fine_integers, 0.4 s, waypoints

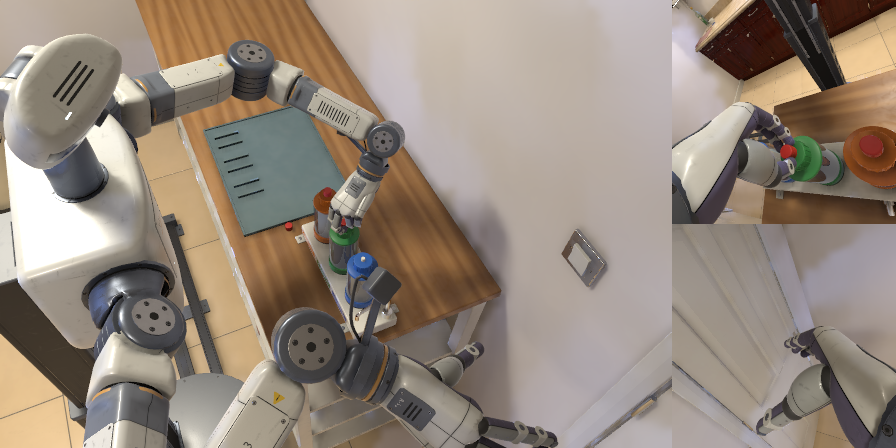R 435 -504 666, 88 0 -48, 6 -99 12, 96, tips 15 -12 123, 21 106 124, 4 106 125, -13 107 122, -28 104 102. L 502 77 206, 0 0 -100, 90 44 0, 13, tips 14 -34 124, 24 -62 125, 6 -61 125, -10 -43 56, -22 -42 51. Base. Camera 183 -637 1269, 23 54 -81, 93 -37 1
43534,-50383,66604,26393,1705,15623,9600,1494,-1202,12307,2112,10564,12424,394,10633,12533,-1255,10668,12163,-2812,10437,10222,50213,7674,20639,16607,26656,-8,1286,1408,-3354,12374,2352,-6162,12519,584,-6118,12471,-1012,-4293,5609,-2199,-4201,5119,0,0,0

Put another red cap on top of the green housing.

43509,-50400,66610,26392,1702,15627,9600,1492,-1200,12307,2112,10562,12425,393,10631,12533,-1256,10666,12164,-2812,10435,10223,50167,7665,20640,16609,26662,-11,2339,1388,-2738,12414,2371,-6739,12545,585,-6758,12493,-1046,-4239,5579,-2159,-4207,5118,0,1,0
